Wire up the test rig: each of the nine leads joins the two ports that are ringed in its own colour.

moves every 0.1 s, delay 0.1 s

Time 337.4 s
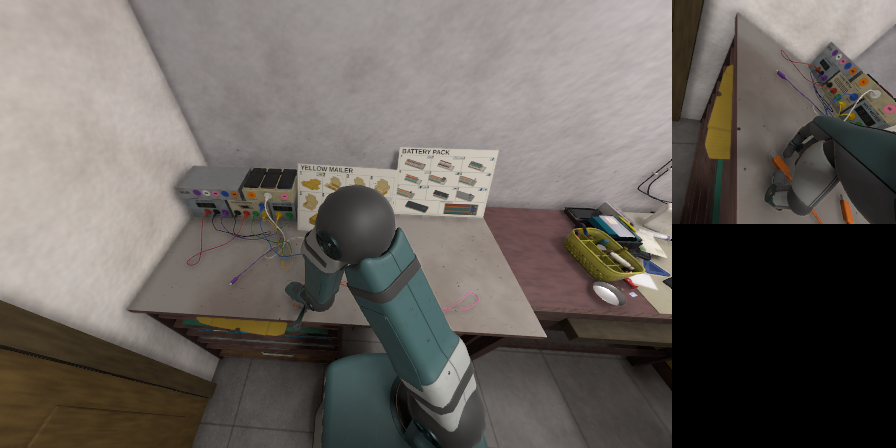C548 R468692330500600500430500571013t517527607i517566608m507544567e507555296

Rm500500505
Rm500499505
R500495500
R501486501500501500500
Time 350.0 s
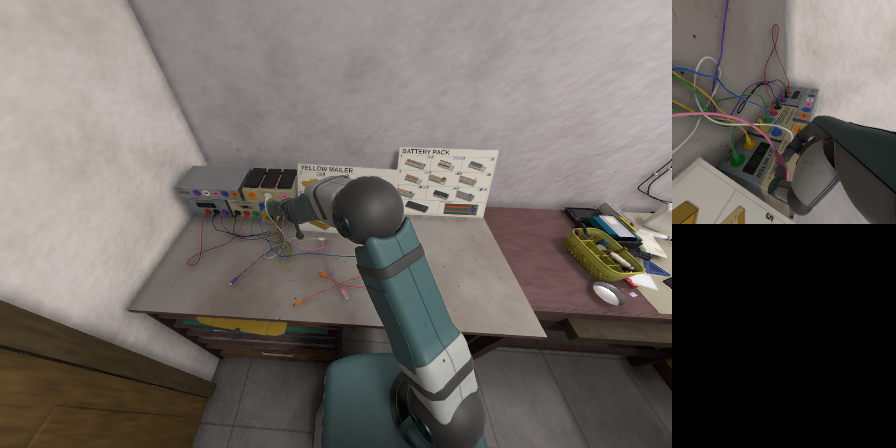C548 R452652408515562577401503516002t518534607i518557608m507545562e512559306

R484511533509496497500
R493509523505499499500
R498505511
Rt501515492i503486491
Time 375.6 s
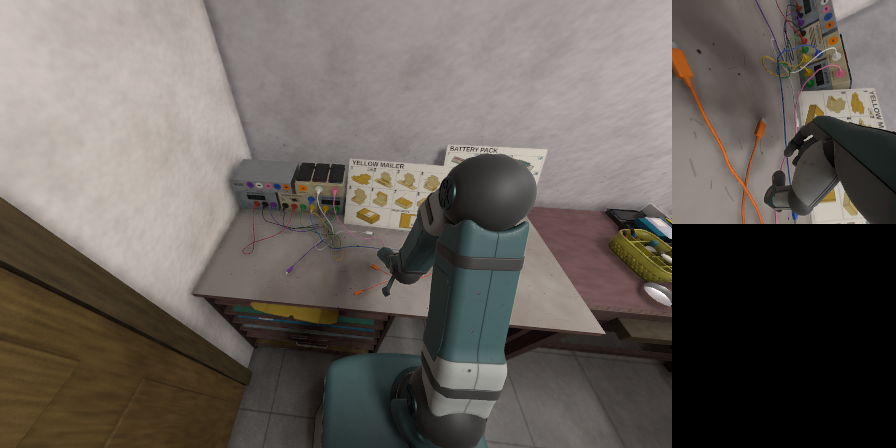C548 R552682362541588522451501587014t517526606i517568608m506544574e546548303

R500500500 B500500485
R499500500 B504500495
B515500500
B528500501
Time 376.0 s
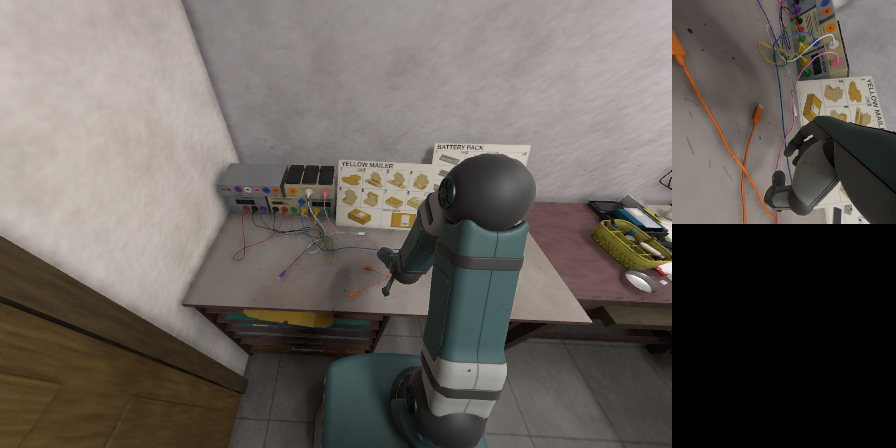C548 R552681362541588523451501587014t517526606i517568608m506544574e547548303

B531500501
B522500501
hold
hold
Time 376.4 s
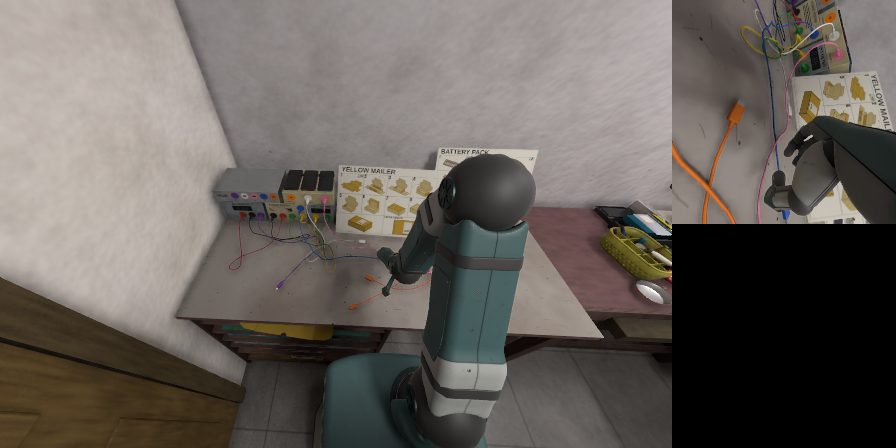C548 R552682362541588522451501587014t517526606i517568608m506544574e547548302

hold
hold
hold
hold
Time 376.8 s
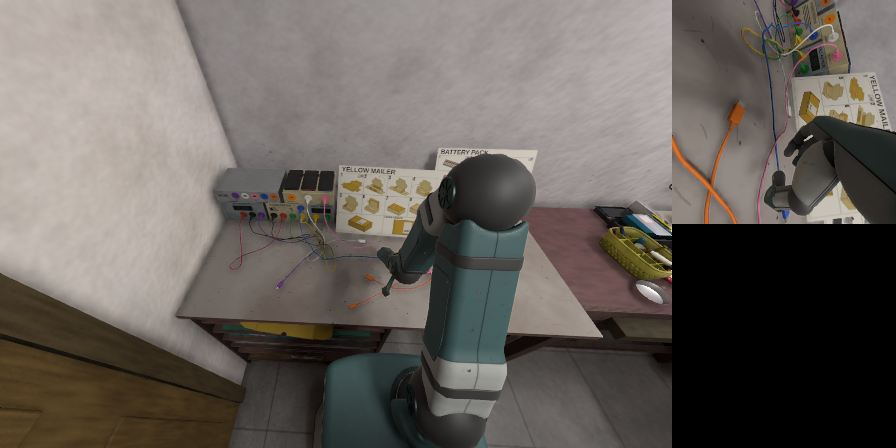C548 R552682362541588522451501587014t517526606i517568608m506544574e547548303

R498498499498503503500t500501500i500499500
R496497499495507507500
R492494497492513513500
R489492495489519517500
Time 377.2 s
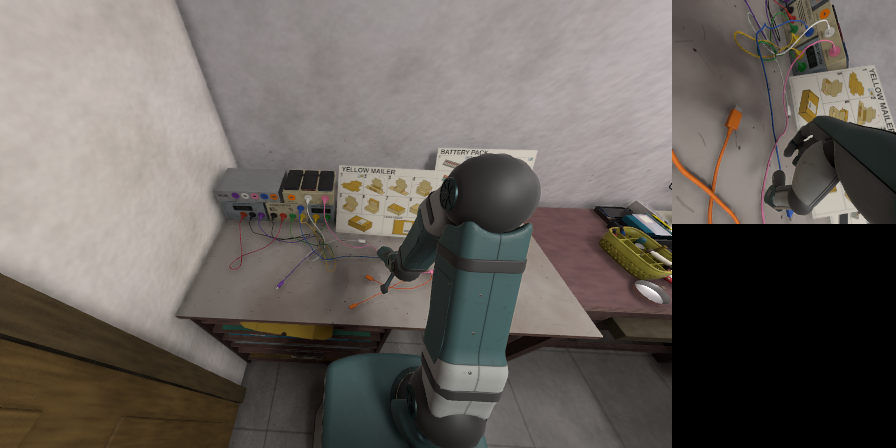C548 R551681361536592516456502590013t517527606i517567608m506544574e547547302

R487491494486523519500
R486491494485526519500
R486491493485528518500
R486492492485529517500
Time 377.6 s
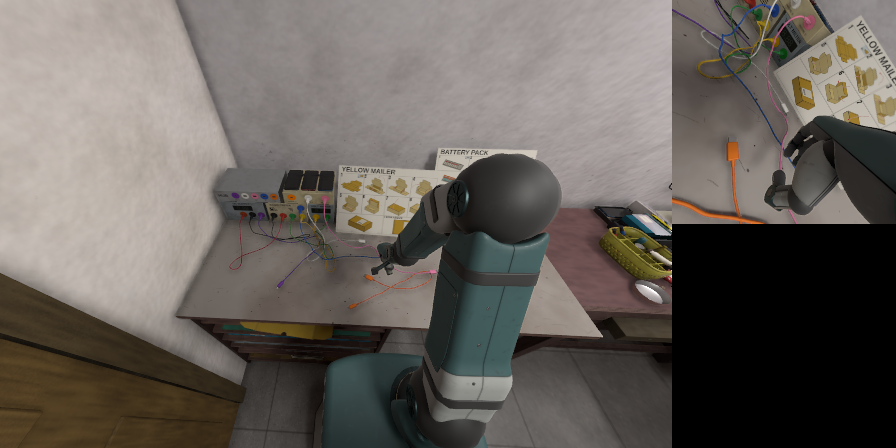C548 R545678358511599490486512598013t517527606i517567608m506544574e546544296

R486493492484529515500
R485493492484530513500
R486494491485531511500
R486494490485532509500
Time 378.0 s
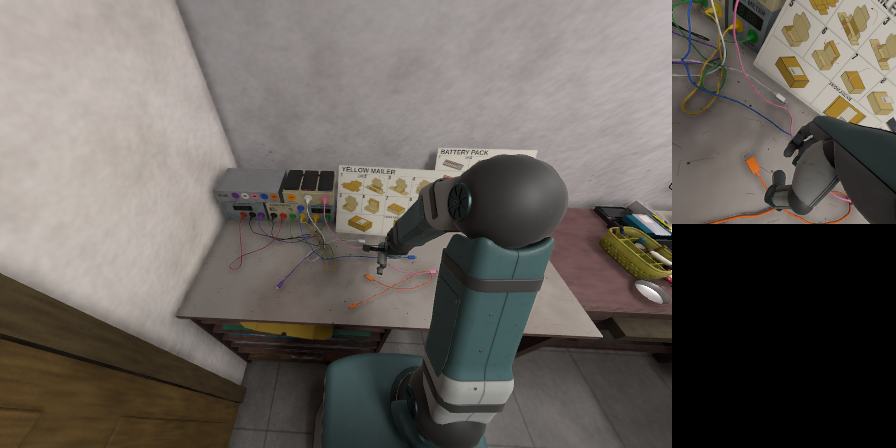C548 R538675354483594470523534591013t517527606i517567608m506544574e545543293

R486496488485532507500
R486496488485533506500
R487498487485533504500
R487499486486533502500
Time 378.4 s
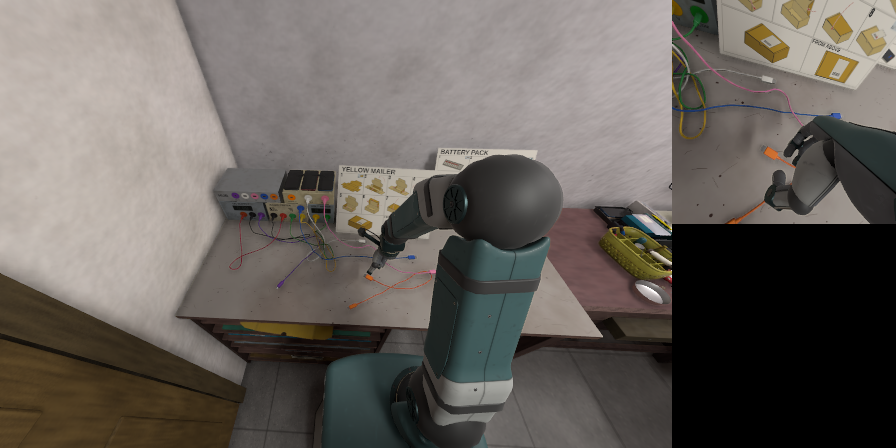C548 R531672349458584465555554564013t517527606i517567608m506544574e543543293

R487502485486533499500
R488503484486534497500
R488504484486533495500
R488505483486532493500
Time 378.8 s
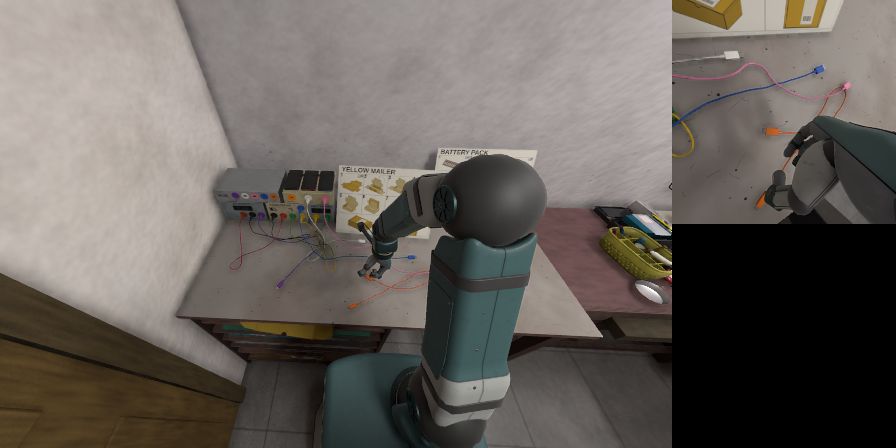C548 R526673343444578473576562521013t517527606i517567608m506544574e541543294

R488506483486532490500
R488507483487532488500
R488508483488531485500
R488509483488530483500
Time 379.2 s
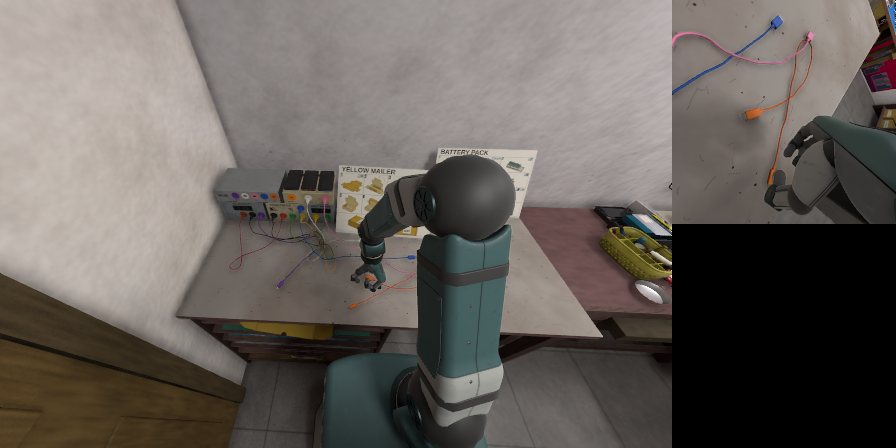C548 R520676336446582483583549473013t517527606i517567608m506544574e536545297

R488510483489528480500
R488510483491527478500
R488510483493524477500
R489509485494521477500
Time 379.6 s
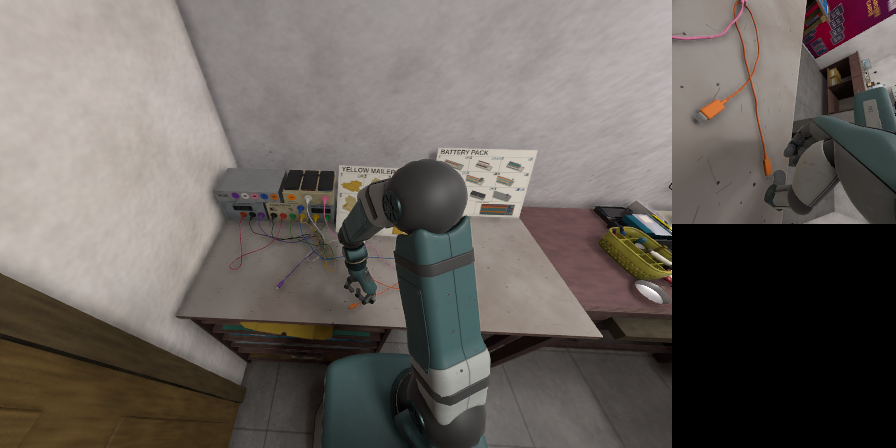C548 R516679330463592488577523440013t517527606i517567608m506544574e529550303

R493508489496516481500
R496506493498510487500
R499503497499505494500
hold
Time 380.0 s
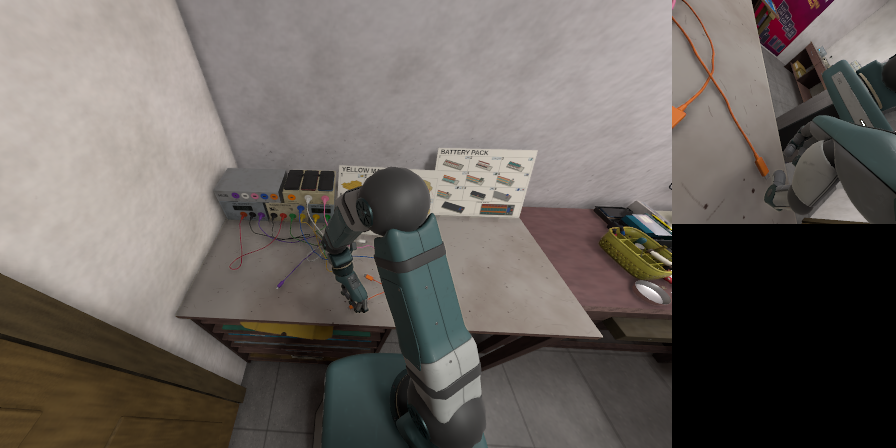C548 R513683325487598489563500422013t517527606i517567608m506544574e521556308

hold
hold
R503508502500501500500
R504517503500502500500
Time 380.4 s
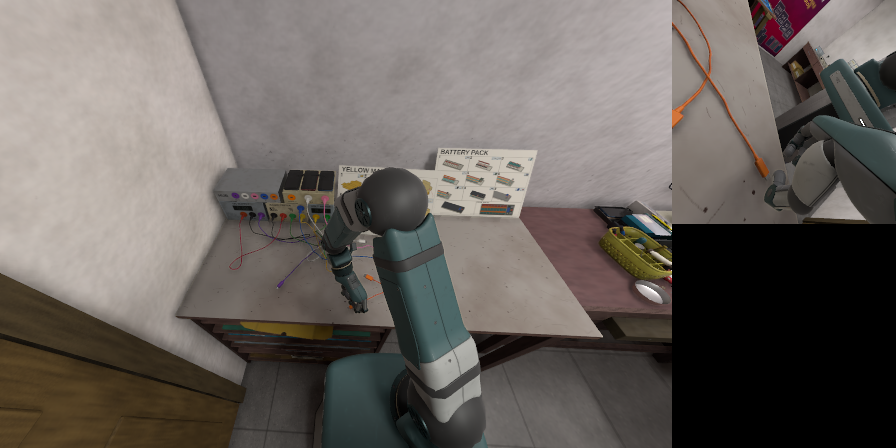C548 R514683325487598488562499422013t517527606i517567608m506544574e520556308

R504522503
R502522501t500504500i500495500
R500515499
R499507499t500504500i500495500
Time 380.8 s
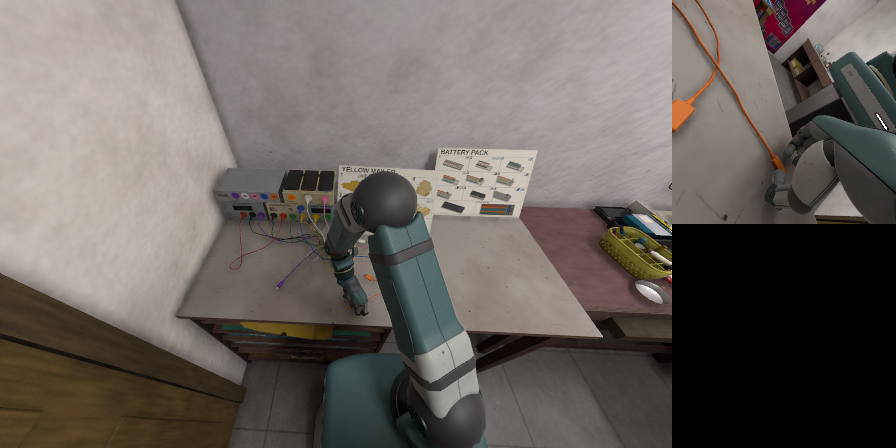C548 R515692326487598488561499421010t517529606i517565608m506544574e519561313

Ri501495500
R499501500t500502500i500495500
Rt500502500i500495500
Rt500503500i500496501
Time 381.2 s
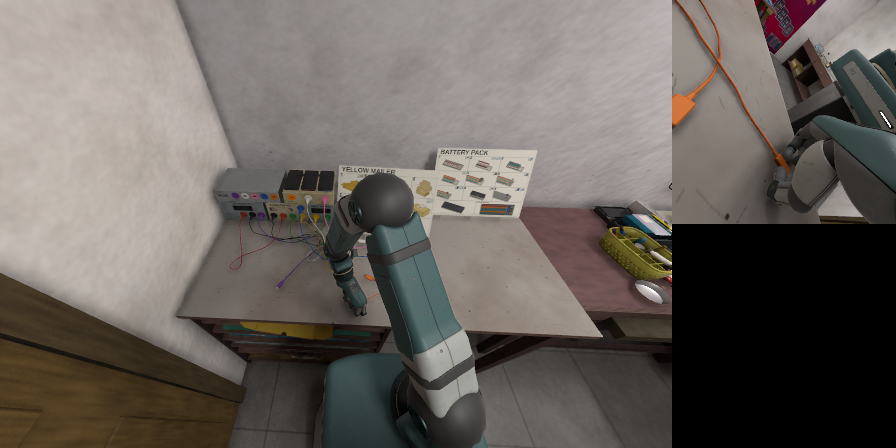C548 R514693325487599489561499421004t517532606i518559607m506544574e518562314

Rt500499499i500500501
R500501500500499501500t500501499i500498499m500500499
Rt501504497i501496497m500500497
R500501500500500500500t501505497
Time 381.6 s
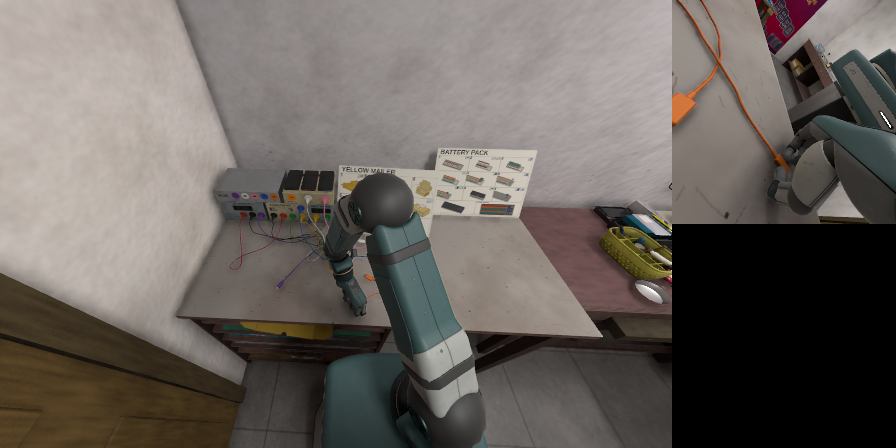C548 R514693325487598488562499421003t517532606i518558607m506544574e518562314

Rt501506498i501494498m500500497
R500500501m500500497
R500500501500499501500t500504499i500495499m500500497
R500500500497496503500m500500497
